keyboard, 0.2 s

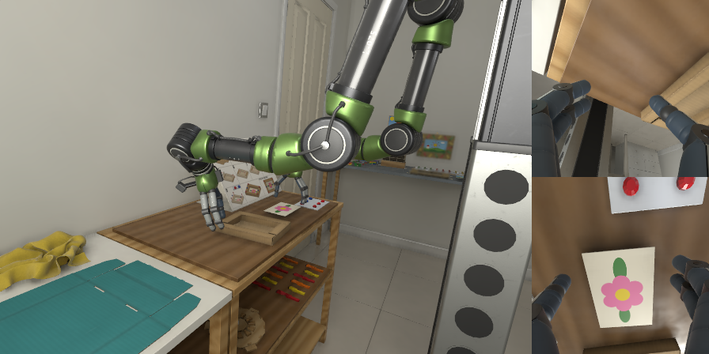R 121 348 1211, 0 100 0, 86 0 -51, 113, tips 0 -66 145, 12 64 146, -12 65 147. L -112 301 788, 31 95 -1, 4 0 100, 66, tips 0 42 146, 12 -41 147, -12 -41 147. Base. Camera 1195, 1 22 98, 100 -6 0

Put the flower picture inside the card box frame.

R> a1 f17 w1 x1
